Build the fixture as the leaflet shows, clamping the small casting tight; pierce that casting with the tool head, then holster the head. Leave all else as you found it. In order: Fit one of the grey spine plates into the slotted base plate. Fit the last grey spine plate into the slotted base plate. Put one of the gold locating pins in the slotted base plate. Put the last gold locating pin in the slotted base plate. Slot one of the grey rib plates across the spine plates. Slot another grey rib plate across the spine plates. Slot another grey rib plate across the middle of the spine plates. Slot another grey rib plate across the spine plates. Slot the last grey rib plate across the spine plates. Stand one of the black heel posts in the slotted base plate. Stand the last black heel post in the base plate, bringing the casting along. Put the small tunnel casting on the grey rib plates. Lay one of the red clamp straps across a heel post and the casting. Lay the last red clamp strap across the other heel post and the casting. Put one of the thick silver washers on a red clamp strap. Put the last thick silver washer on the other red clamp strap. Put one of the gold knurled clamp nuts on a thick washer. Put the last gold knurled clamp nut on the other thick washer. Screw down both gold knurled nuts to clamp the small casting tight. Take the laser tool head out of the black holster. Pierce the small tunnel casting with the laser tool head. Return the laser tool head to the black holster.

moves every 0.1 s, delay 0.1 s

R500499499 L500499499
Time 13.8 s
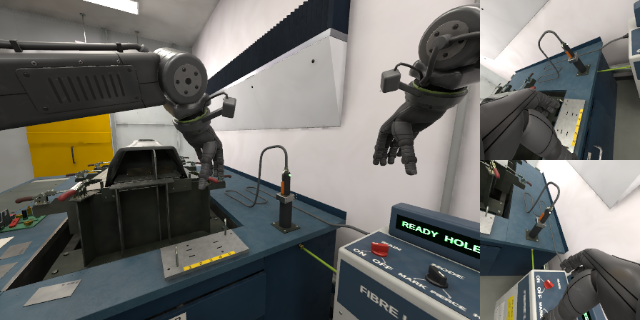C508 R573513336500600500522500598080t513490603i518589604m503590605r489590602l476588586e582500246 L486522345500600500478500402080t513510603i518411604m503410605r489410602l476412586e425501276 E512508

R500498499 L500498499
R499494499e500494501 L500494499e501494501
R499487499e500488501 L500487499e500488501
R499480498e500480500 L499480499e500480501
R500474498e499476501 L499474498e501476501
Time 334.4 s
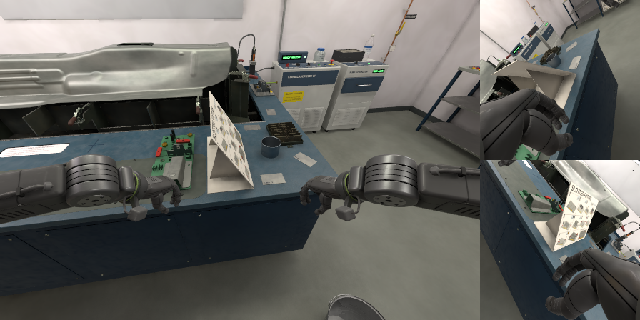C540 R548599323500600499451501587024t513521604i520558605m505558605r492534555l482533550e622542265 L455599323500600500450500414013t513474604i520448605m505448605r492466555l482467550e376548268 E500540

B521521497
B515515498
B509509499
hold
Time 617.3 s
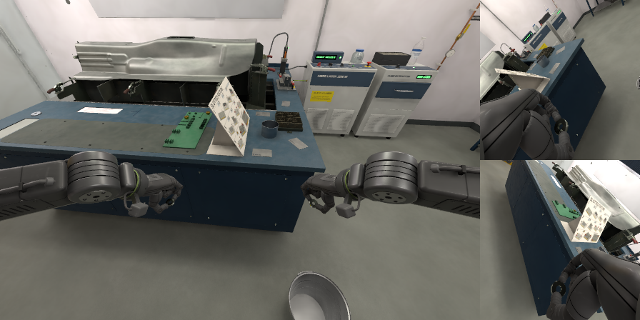C540 R548598324501600500451500587008t513524591i515551591m506537554r492536548l482535544e623544264 L455598325500600500449500414009t515476591i515447591m505462554r491465548l482465543e378547267 E500540

B498497502
B498496503
B496491506
B493484510
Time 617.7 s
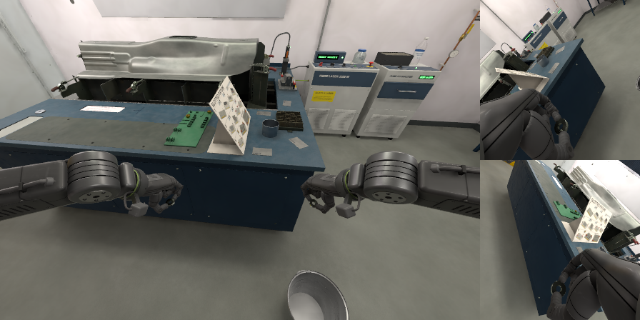C540 R548598323501600500451501587008t513524591i515551591m506537554r492536548l482535544e624544264 L455598324500600499449500414009t515476591i515447591m505462554r491465548l482465543e379547266 E500540

Rt502504498 B491478514
B488473517
B486468520
B484463524
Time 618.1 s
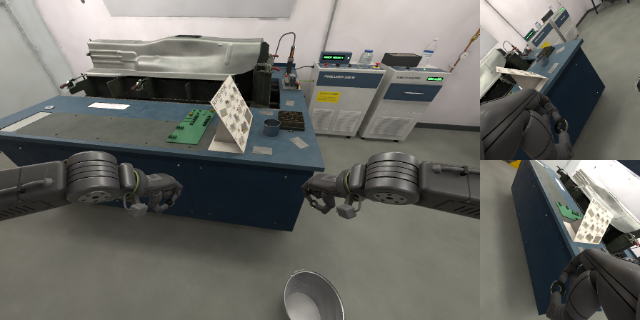C540 R548598323501600500451501587008t515524591i515551591m506537554r492536548l482535544e625544264 L455598324500600500449500414009t515476591i515447591m505462554r491465548l482465543e379547265 E500540

B483458527
B481453530
B479449533
B478446535
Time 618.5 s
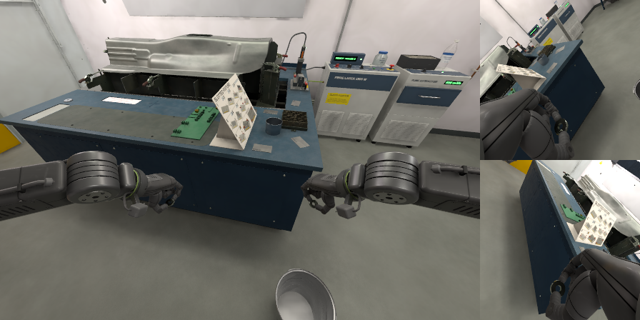C540 R548598323501600500451501587008t515524591i515551591m506537554r492536548l482535544e626544264 L455598324500600500449500414009t515476591i515447591m505462554r491465548l482465543e380547264 E500540

B477443537
B475439539
B474436540
B474435541
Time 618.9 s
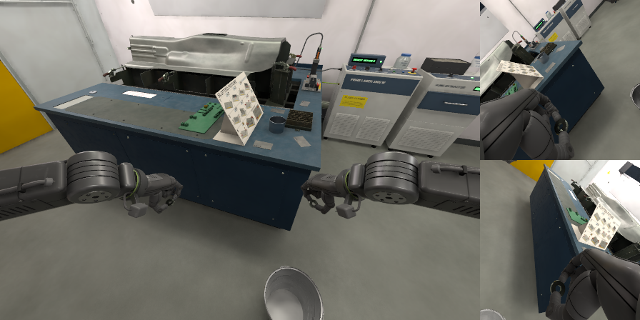C540 R548598323501600500451501587008t515524591i515551591m506537554r492536548l482535544e626544264 L455598324500600500449500414009t515476591i515447591m505462554r491465548l482465543e381547264 E500540

B473433543
B473432544
Rt500505497i500498500 B473431544
B472431544
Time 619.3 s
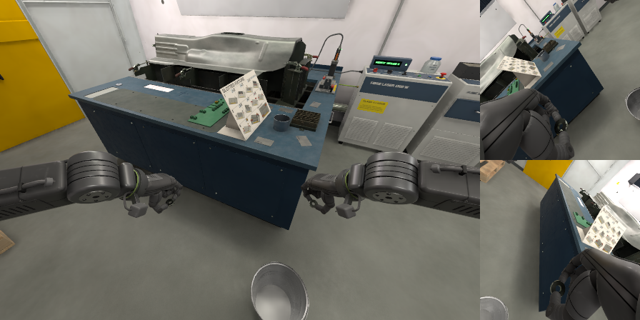C540 R548598324501600500451501587008t515524591i515551591m506537554r492536548l482535544e626544265 L455598325500600500449500414009t515476591i515447591m505462554r491465548l482465543e381547264 E500540

B472432544
B473433543
B474434542
B474435541
